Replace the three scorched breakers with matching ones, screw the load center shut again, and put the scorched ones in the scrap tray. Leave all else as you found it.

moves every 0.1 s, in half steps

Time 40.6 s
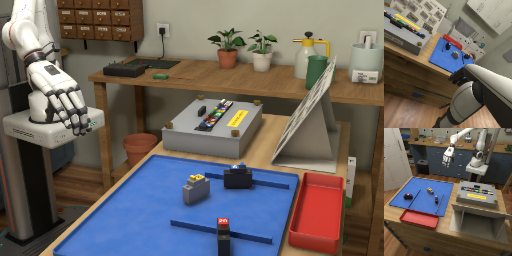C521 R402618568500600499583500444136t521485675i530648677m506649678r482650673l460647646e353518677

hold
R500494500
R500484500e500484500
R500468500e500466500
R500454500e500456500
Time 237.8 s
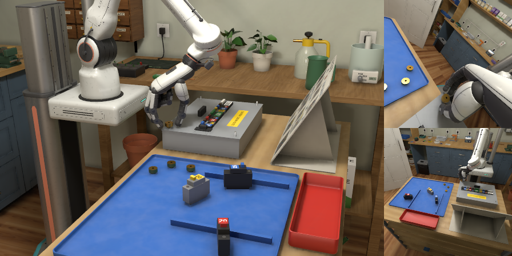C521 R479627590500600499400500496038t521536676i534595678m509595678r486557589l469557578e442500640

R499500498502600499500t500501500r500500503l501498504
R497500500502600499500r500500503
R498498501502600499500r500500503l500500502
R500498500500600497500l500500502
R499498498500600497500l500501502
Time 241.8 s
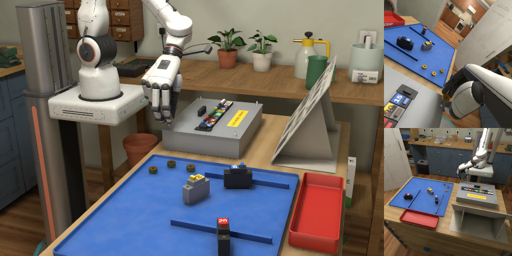C521 R479622590500600500458500409018t521545676i533584678m509585679r486561579l469559572e417492657

hold
hold
hold
R500488487500498500500
R500478469500496500500
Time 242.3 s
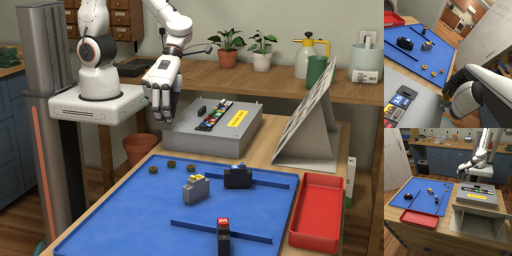C521 R480621589500600500458500409018t521545676i533584678m509585679r486561579l469559572e417492656

R503482438500492500500
R507492408500488500500t500510498m500494498
R507500393500486500500
R506498388497486500500t501511498
R505498391497486500500t501512497m499493497
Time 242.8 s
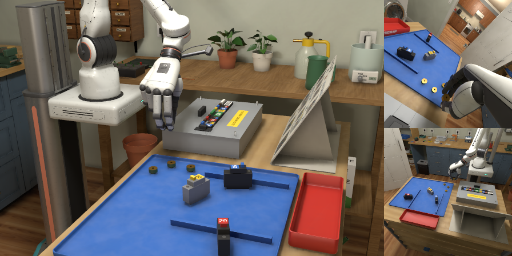C521 R481619568500600501467501405018t521545677i533583678m509585679r486561579l469559572e422493650

R506498391496484498500t501513497i499495499
R506504391496484498500
R507512396496486498500
R504538421496490498500i499494498
R502564449494494499500
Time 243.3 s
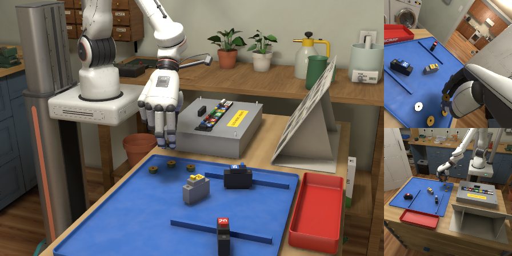C521 R483621539500600502481502402017t521546677i533584678m508585679r486561579l469559572e431497635

R501580476
R501578494
R500564503
R500546503t501509498i499496499m500494498
R500530503t500503499i500499499m500498499
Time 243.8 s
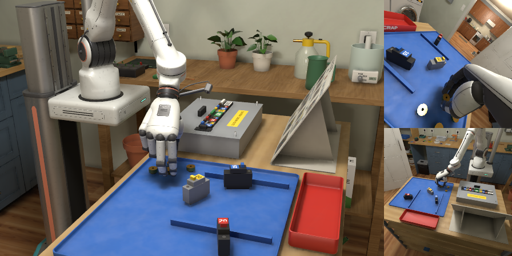C521 R483642534500600500482500402017t520546677i534583678m508585679r486561579l469559572e438504624

R500520503t500499500i500501500m500501500
R500508503500498500500t500499500i500501500m500501500
Rt500499500i500502500m500502500
Rt500498500i500503500m500502500
Rt500495500i500507500m500507500r500499502l500499502
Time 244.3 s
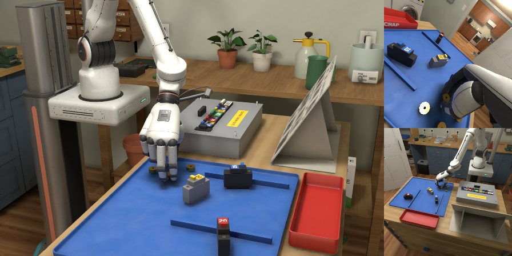C521 R483644534500600500483500401021t520544677i534585678m508587679r486561579l469559572e439505623

R498500501t501489499i500511500m500511499
Rt501493500m500509499r500497509l501497507
Rt501496500m500504499r500498506l501498505
R498494501t501505500i500497500m500496500r500498511l501498510
R498478501t501507500l501499507
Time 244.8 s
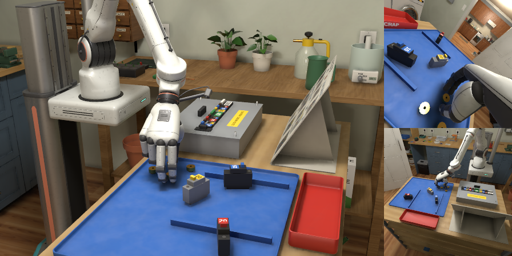C521 R483644534500600500483500401039t521536677i534596678m508597678r486557588l469556580e439505623

R498458501i500496500m500495500
R498434501t500505500i500496500m501495500
R498418501t500502500i500499500m500498500l500500499
R500410503i500499500m500498500l501500500
R501414507502502499500t500502500i500499500m500499500
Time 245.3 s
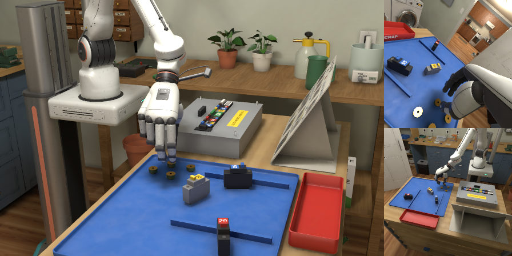C521 R483627534500600499483499401026t522543677i534591678m509590678r486557593l470555584e432499632

R506426526504514499500t500506498i499496499m500496498r500501498l501501498
R514444551507528499500t500501500i500499500m500499500r500500501l500501500
R521468579509544498500t500499500i500499500r500500501l500500501
R524490594510554497500
R526500603510558497500m500501500
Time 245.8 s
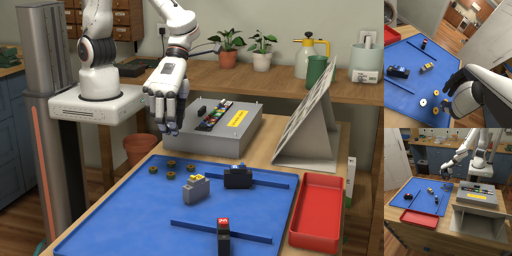C521 R487614550504600503454505411023t522545676i534589678m509589678r486557594l470556585e430496640

R528502605512560495500
R527502608513560494500t500499500
R526502606512558493500
R526500606511560491500
R524502607509560489500
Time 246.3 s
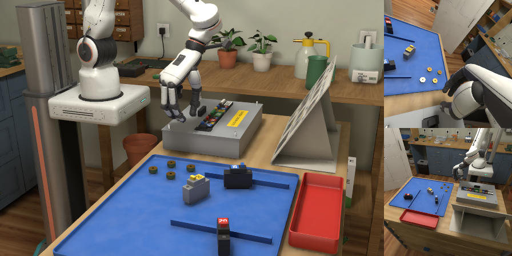C521 R495615578514599506415515450024t522544676i534589678m509589678r486557594l470555585e435496644

R524502607508560488500
R524500607508560488500
R524500610507558489500
R523502609505558488500
R523502603503556487500
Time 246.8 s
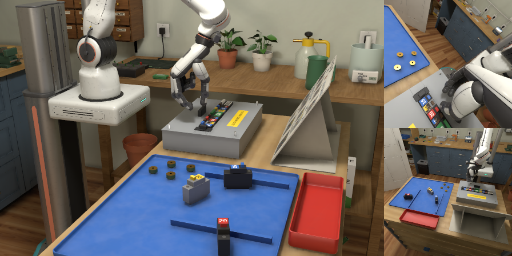C521 R503615607527596497404527503024t521543676i534589678m509589678r486557594l470555585e434495649

R522500591504550489500
R515500568504536492500
R509500545503524495500
R504498523503512497500
hold
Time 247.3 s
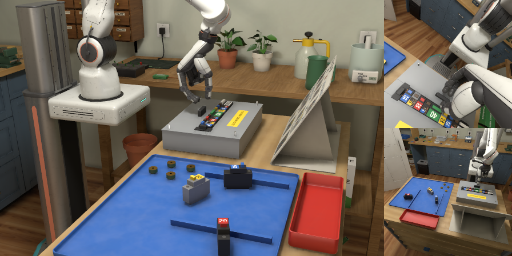C521 R507615623530595487411532532024t521543676i534589678m509589678r486557594l470555585e432495652

hold
R499500498
hold
hold
hold
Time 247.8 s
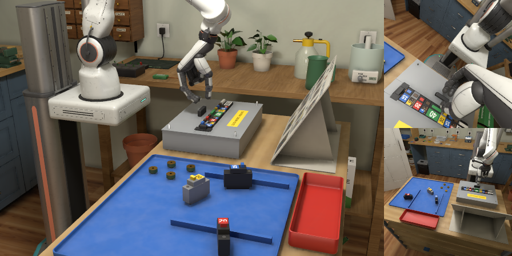C521 R507615623530595489411532532024t521543676i534589678m509589678r486557594l470555585e432495652

R500518503
R502536506
R502544506
R500540503500500497500
R496532501
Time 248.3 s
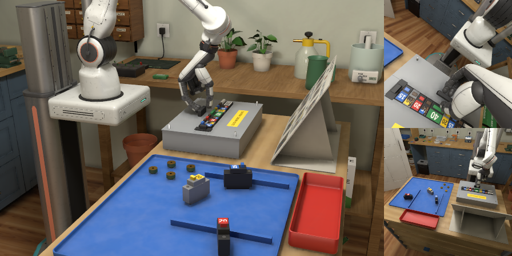C521 R508625624531594488411533532024t521543676i534589678m509589678r486557594l470555585e437496651

R497522500
R497512500
Ri500503501
Rt500504500m500497500
Rt501510498i500499500m500497499r500500498l500500498
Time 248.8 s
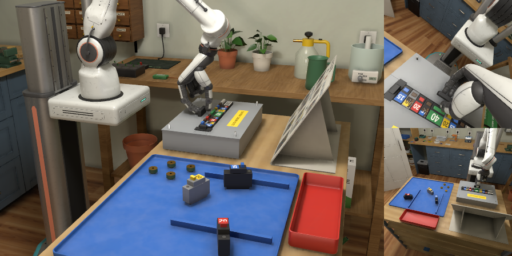C521 R507627624531594488411533532020t522545676i533586677m509587677r486557594l470555585e438496651

R502506499t502524493i499492498m500490496r500500496l500500496
Rt504536485i498485495m499484493r500500496l501500496
Ri498486495r500500496l501501496
Rt503530487i498485495r500500496l501501496
Rt503528488i498486495r500500496
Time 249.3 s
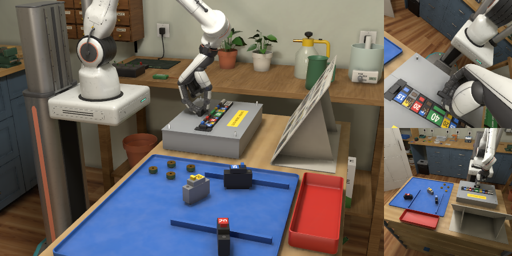C521 R507627624530595489411532532010t522553675i533583676m508584676r486557588l470556579e438496651

Rt503526490i498487496m500487495r500501496l501501497
Rt504534485i497483494m499484493r500501496l500501497
Rt504536484i497482494m499483492r500501496l500501497
Rr499501496l500501497
R500504500t504536483i498482493l500501497
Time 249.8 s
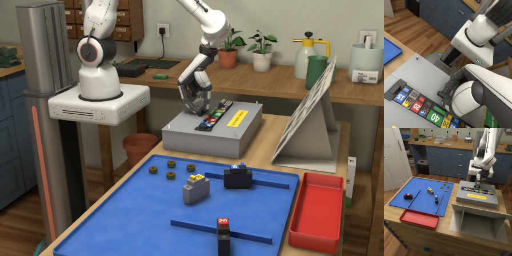C521 R507627624530595489411532532010t522552675i532583677m508584676r486558582l470558574e438496651

Rm499483492r499502498l500501498
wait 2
R500498500r500502499
R500490500
R498480501
R497468500
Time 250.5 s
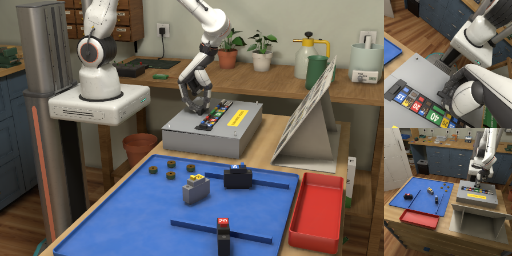C521 R507625624530595489411532533010t522552675i533583676m508584676r486561580l469559572e438496651

R497460500
R497452500
R498452501
R500458500
R499474498
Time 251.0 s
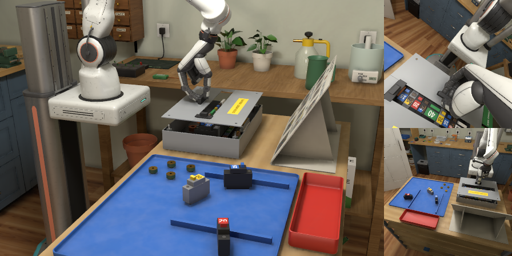C521 R507615624530595489411532532010t522552675i533583676m508584676r486561580l469559572e432495653

hold
hold
hold
hold
R497494500499500496500 B500499500
B500493500
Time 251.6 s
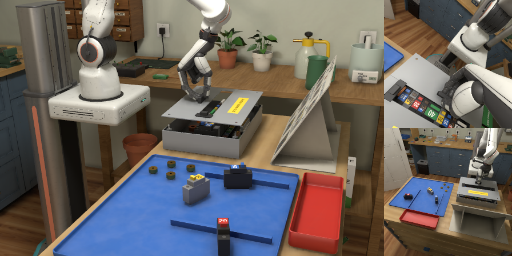C521 R507614624530595489411532532010t522552675i533583676m508584676r486561580l469559572e432494653

B501480500
B501465500
B501454500
B502446499
B502441499
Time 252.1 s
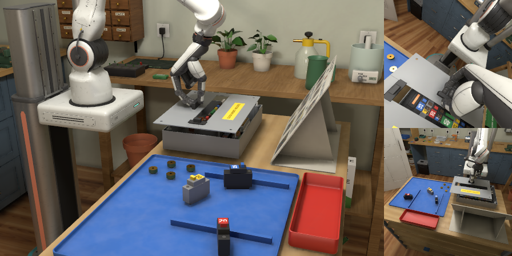C521 R501614605531594489411533533010t522552675i533583676m508584676r486561580l469559572e426494634

R498494501499500496500 B502440500
B502443500
B502449499
R498494501499500498500 B501458499
B500470500
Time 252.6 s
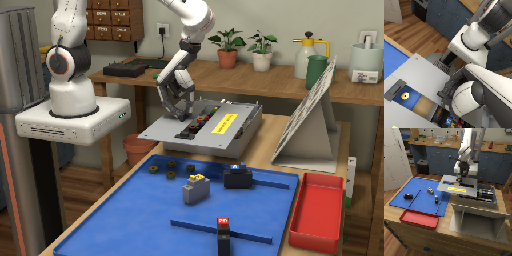C521 R492614577532594489412533533010t522552675i533583676m508584676r486561580l469559572e416494606

B500485500
hold
hold
hold
hold
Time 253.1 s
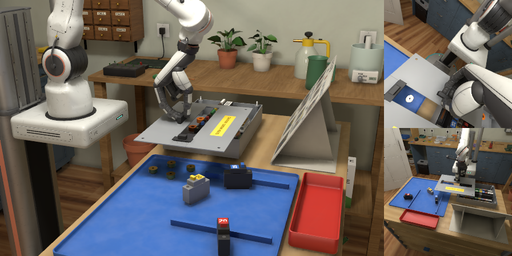C521 R491614574531594489412533533010t522552675i533583676m508584676r486561580l469559572e415494603

R495494497
R487494482
R478494464500498497500
R467494442500496497500
R455494425499494498500
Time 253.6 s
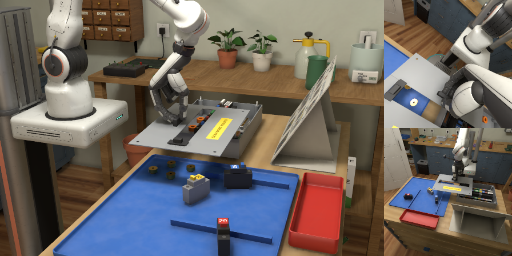C521 R488614569532594490411533532010t522552675i533583676m508584676r486561580l469559572e413494602

R450494416496494498500
R452494415496494498500
R452494415
R452496415499496498500i497481492
R452496415497494500500
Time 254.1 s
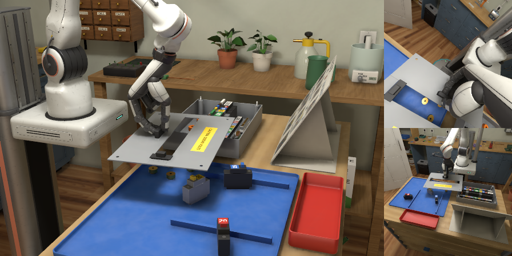C521 R474614543533594492410534527010t522552675i533583676m508584676r486561580l469559572e410494598

R453494416496494498500
R453494416496494498500
R452494415497496500500
R452494415497496500500
R452494415496494498500
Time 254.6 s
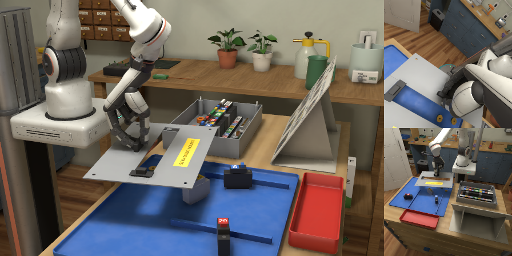C521 R462614520533594494408533522010t522552675i534583676m508584676r486561580l469559572e411495590

R453494416496494498500
R453494416496496498500
R453494416496494498500
R453494416496494498500
R453494416496496498500
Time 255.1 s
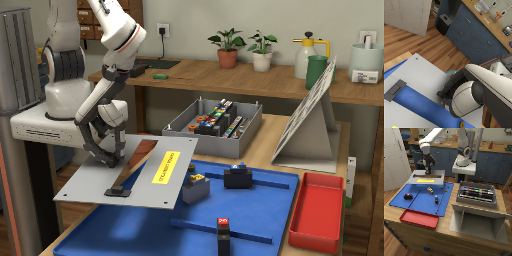C521 R449614497533594496407534516010t522552675i534583676m508584676r486561580l469559572e411498580

R454494414496496498500
R453494416496494498500
R453492416496494498500
R455492418496494498500
R457494421496496498500
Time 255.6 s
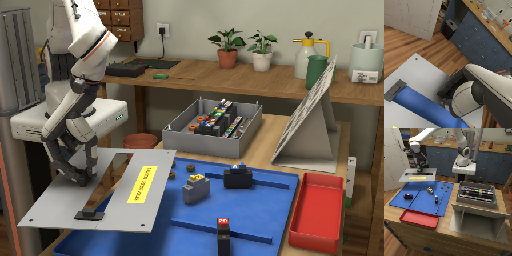C521 R436614474533594497406533511010t522552675i534583676m508584676r486561580l469559572e411504567

R465496440496498498500
R478498461496498498500
R491496484
hold
R500492503
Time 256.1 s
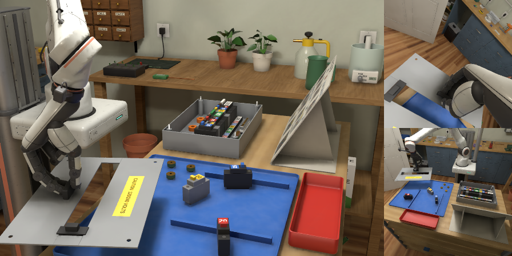C521 R431615464533594497406533509010t522552675i534583676m508584676r486561580l469559572e410508561

hold
R498494501
hold
hold
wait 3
R500492506
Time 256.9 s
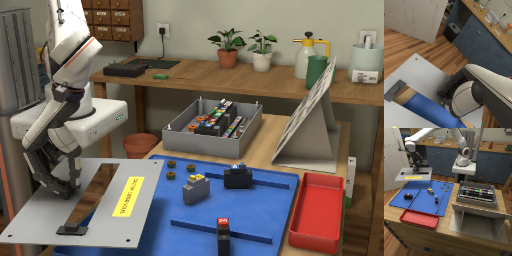C521 R431615464533594496406533509010t522552675i534583676m508584676r486561580l469559572e410508561

hold
hold
Rt504536484i496480492
R497492503500500497500
R497494503
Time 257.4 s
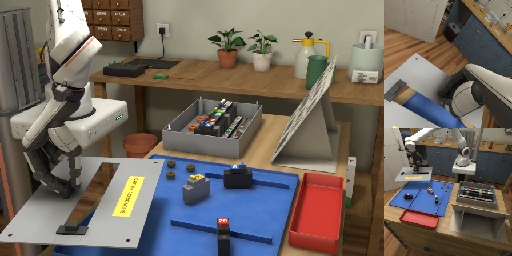C521 R431615464533594496406533509010t522552675i533583676m508584676r486561580l469559572e410508561

R496508498
R496526495
R496542495
R497552497500500497500
R497556500
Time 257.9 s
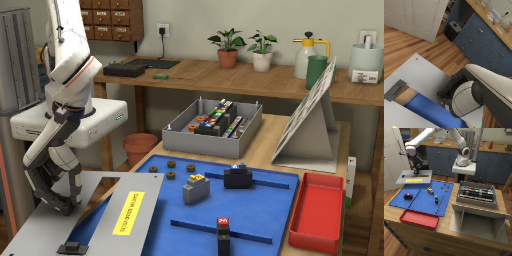C521 R431626463533594497406533509010t522552675i533583676m508584676r486561580l469559572e411511557

R497556503
R498546504
R498532504
R498522504
R497516503
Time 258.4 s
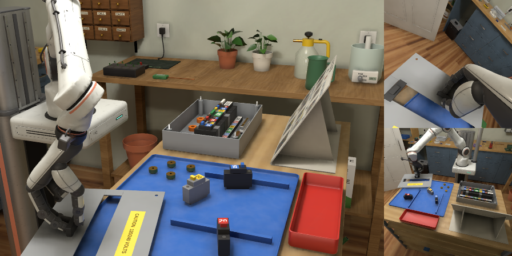C521 R431638463533594497406533509010t522552675i533583676m508584676r486561580l469559572e413515552

R498504501
hold
hold
R498498501500500500500t503528489i497485494m500488495
Rt501510497i499495498m500496498
Rt500499500i500501500m500501500
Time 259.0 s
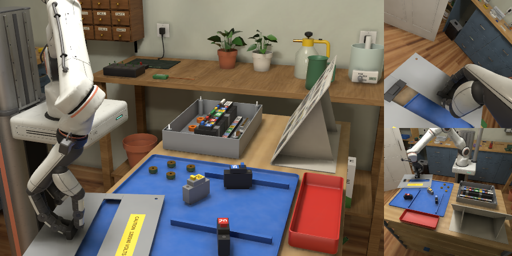C521 R431640463532595497406532509011t522552675i533583677m509584676r486561580l469559572e413516551

Rt500499500
R498494504t500498500i500502500m500502500
Rt500498500i500502500m500502500
hold
R500498503
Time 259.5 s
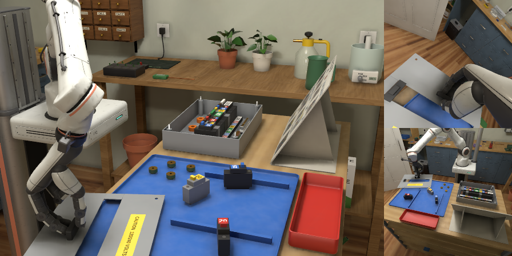C521 R431639463533594497406533509018t522548675i533587677m508587677r486561580l469559572e413515552

R500494503t500497500r500498505l501497503
R500488503t500496501i501501501m500501501l501497508
R500482503i501502501r500496506
R498470501r500498507l500499504
R498458501t500496500i500504500m500504500r500499507l500500502
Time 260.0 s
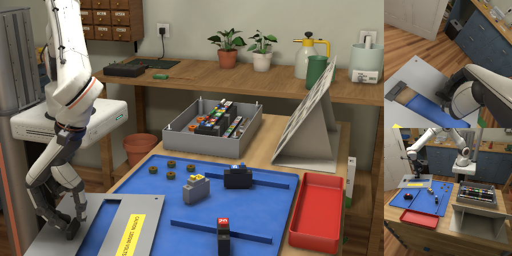C521 R431636463533594497406533509023t521544676i534588678m508588678r486557587l469556580e412514553

R500448503t500491500i500509500m500509500r500500506l501500502
R501442504t500487500i500513500m500513500l501500502
R501432502r500500502l501500503
R498428501
R498438501l500500502
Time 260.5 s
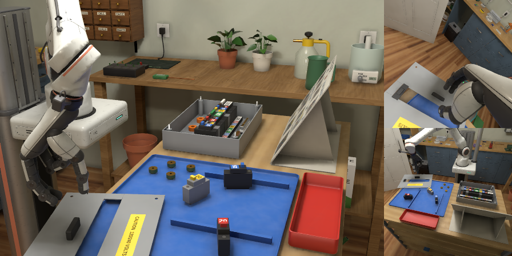C521 R430617463533594497406533509050t521531676i534602678m508602678r486557594l470555584e410509559

R500456503
R501476502
hold
hold
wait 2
Rt500499501i499503501m500499500
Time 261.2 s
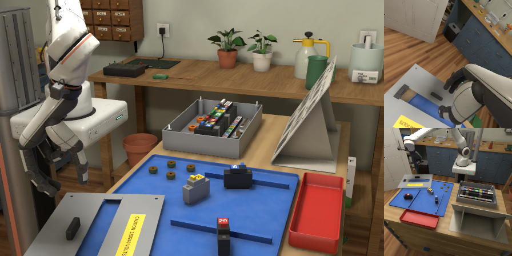C521 R431613463533594497406533509050t521531676i534602678m508602678r486557594l469555584e410508560

Rt500489502i498514503m499489495
Rt500473503i495527503m499465467
Rt500463500i491536499m500464446
Rt500466497i490531496m503477444
Rt501479496i493519495m502493466
